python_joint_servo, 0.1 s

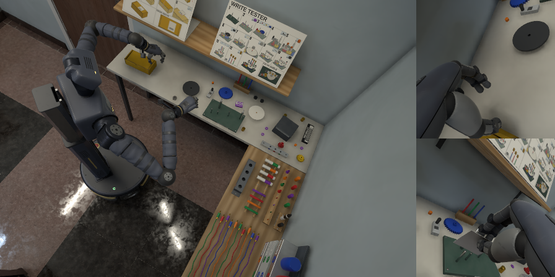R joints 51 56 -51 132 20 -62 58, 553 -161 1001, 55 14 -82, 79 21 57, 0, tips 15 42 124, 24 52 125, 6 53 125, -10 43 56, -22 42 51. L joints 68 64 -59 125 62 -80 48, 497 235 962, 0 0 -100, -99 17 0, 52, tips 15 -14 124, 24 -80 126, 6 -80 125, -10 -40 66, -21 -39 60. Torso joints 627. Base. Camera 95 -849 2324, 29 31 -90, 87 -48 12
right.servo_j([0.884, 0.980, -0.882, 2.305, 0.348, -1.083, 1.009])
right.gripper.move(0.000)
right.move_thumb(0.015, 0.042, 0.124)
right.move_index(0.024, 0.052, 0.125)
right.move_middle(0.006, 0.053, 0.125)
right.move_ring(-0.010, 0.043, 0.056)
right.move_little(-0.022, 0.042, 0.051)
left.servo_j([1.191, 1.112, -1.023, 2.186, 1.074, -1.394, 0.833])
left.gripper.move(0.052)
left.move_thumb(0.015, -0.014, 0.124)
left.move_index(0.024, -0.080, 0.126)
left.move_middle(0.006, -0.080, 0.125)
left.move_ring(-0.010, -0.040, 0.066)
left.move_little(-0.021, -0.039, 0.060)
torso.move(0.627)
base.move(0.000, 0.000, 0.000)

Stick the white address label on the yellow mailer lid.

right.servo_j([0.883, 0.982, -0.881, 2.306, 0.347, -1.082, 1.010])
right.move_thumb(0.016, 0.051, 0.120)
right.move_index(0.022, 0.046, 0.122)
right.move_middle(0.006, 0.048, 0.122)
right.move_little(-0.021, 0.042, 0.051)
left.servo_j([1.192, 1.111, -1.023, 2.187, 1.073, -1.396, 0.834])
left.gripper.move(0.051)
left.move_thumb(0.015, -0.013, 0.124)
base.move(0.000, 0.000, 0.121)
